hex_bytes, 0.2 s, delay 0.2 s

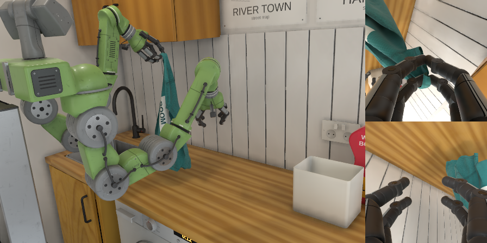R 87 337 1220, 6 81 59, -100 7 0, 49, tips 18 -33 147, 18 33 147, -18 33 147, -18 -33 147. L -107 100 1410, 64 65 41, 22 -66 71, 0, tips 18 3 147, 18 -6 149, -18 -5 148, -18 10 148. Base. Camera 1567, -2 27 96, 100 8 0

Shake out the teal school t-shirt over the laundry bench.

8D683396573A7AF7389BD800800800800800800800800800800800800800800800800800800FEF800800800800800800800800800800800800800800800
